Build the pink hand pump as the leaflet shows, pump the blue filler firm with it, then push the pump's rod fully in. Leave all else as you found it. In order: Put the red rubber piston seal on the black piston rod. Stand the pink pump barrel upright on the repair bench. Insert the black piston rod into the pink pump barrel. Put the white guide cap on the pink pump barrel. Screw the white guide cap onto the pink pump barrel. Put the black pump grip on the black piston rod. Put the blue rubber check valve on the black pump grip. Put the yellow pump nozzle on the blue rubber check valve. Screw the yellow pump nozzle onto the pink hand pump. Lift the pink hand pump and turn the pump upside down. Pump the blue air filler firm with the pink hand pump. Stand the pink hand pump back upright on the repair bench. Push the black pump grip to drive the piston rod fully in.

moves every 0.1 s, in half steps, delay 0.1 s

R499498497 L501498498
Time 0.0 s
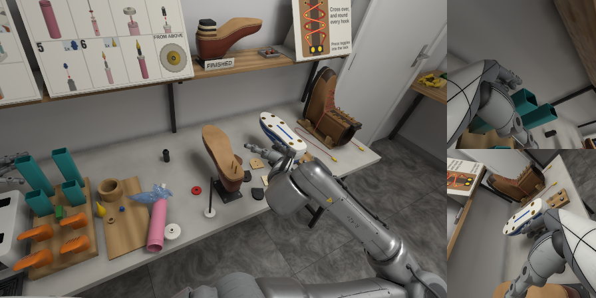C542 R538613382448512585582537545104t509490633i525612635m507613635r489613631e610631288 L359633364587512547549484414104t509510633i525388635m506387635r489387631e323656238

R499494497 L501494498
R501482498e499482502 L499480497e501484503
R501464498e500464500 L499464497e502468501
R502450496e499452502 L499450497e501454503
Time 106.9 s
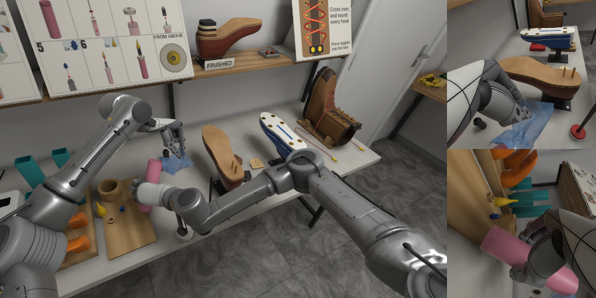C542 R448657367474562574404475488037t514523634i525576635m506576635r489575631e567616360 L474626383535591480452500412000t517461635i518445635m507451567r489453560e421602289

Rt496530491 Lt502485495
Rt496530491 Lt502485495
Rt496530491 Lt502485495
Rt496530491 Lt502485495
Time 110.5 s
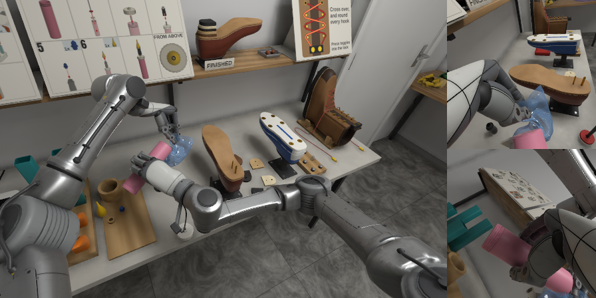C542 R449626362440550563441419508037t514523634i525575635m507576635r489577632e577637353 L468617390536591480452500412000t517461635i518445635m507451567r489453560e427594294

R511456496493506525500t495530491e496526485 L485492491t502485495
R511458496493506525500t495529491e496524485 L485488489t502485495
R513460500493506523500t495529491i498485496e497520488 L486486487t501485495
R516460503494506522500t495529491 L490484484t501486495
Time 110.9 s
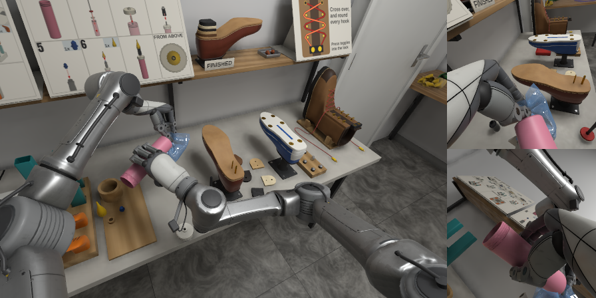C542 R450619360434544561455412515035t514524633i525573635m507576635r490578632e577641351 L466616389536591480452500412000t517459635i518444636m507451567r489453560e426593294

R513466501493504519500t494522493i499490497m499492499r499491498 L492482483t501486495
R509472500495502515500t499509498i500496500r499496499 L494482484t501487496i502512496
R510474502496502514500t499511498i500496500m500494499 L496484485t501486495i502514495
R511480505497504512500t500512496i500498500 L498488486t501487496
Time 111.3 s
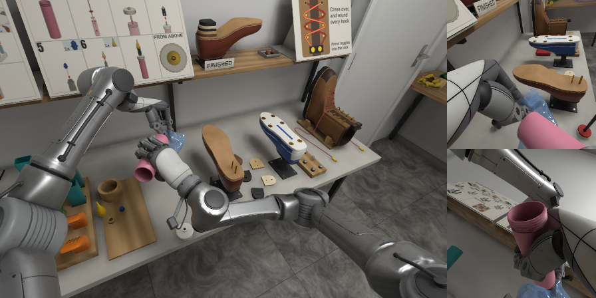C542 R452611360430538560467408520003t518544629i524559631m506567633r489576631e576644348 L464612387535591480452500412000t517458635i518443636m507451567r489453560e424592292

R510482507496504509500t501517494i499494499m500495499 L499490488t501487496
R507488510t501517494 L499494488t501487496
R505492509499502502500t501517494 L498496490t501487495i503516494
Rt501518493 Lt501487495i503517494
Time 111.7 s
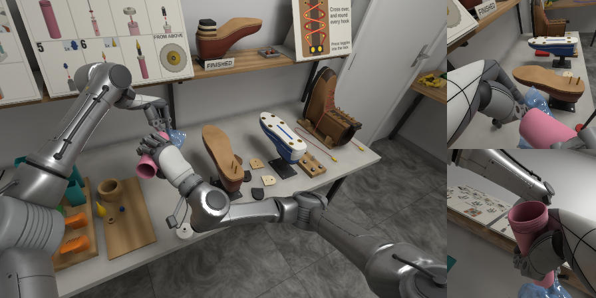C542 R454608360428535560473406523001t518543630i523558632m506563633r489577631e575646347 L463610386535591479451499413000t517457635i517442636m507451567r489453560e423591292

Rt501517493i499494497r499496499 Lt501488495
Rt501517493 Lt501488496
Rt501517494i500494498 Lt501488496
Rt501517494i500496499m500497499 Lt501488496
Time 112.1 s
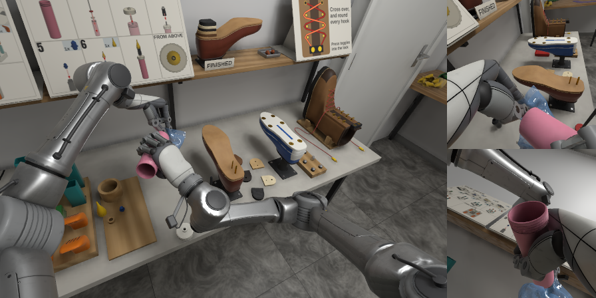C542 R454608360428534560474406523001t518543630i523556631m506563633r489577631e575646347 L463610386535591479451499413000t517457635i518442636m507451567r489453560e423590292

Rt501517494 Lt501488495
Rt501518493 Lt501488495
Rt501518493 Lt501488496
Rt501518493 Lt501488496
